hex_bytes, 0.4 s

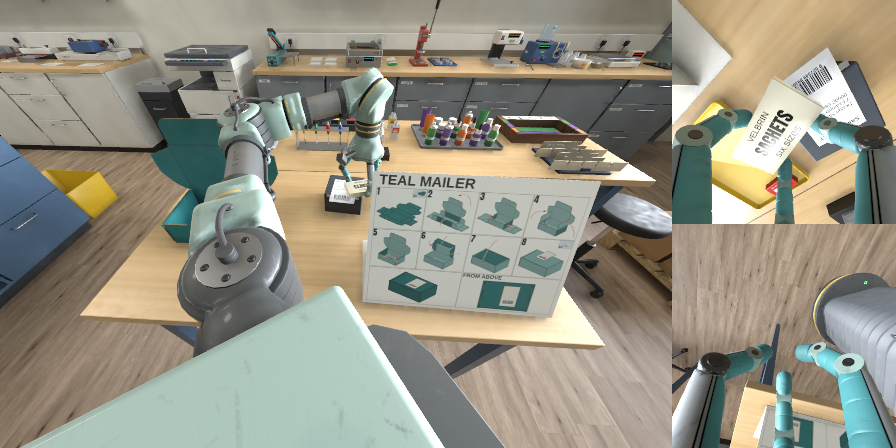R 493 351 -85, 2 100 0, -96 1 27, 30, tips 0 -23 147, 20 12 147, -20 12 147. L 77 391 547, 0 100 1, -96 0 28, 66, tips 0 39 146, 41 -23 147, -33 -18 146. Base. Head 60 46. Camera 511, 0 72 70, 100 0 0

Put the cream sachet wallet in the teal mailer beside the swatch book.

800800800800800800C9E800800800800800800800800800A6CBC08038077F0466A4C8008008007F87E080C7F281B801800800800800800
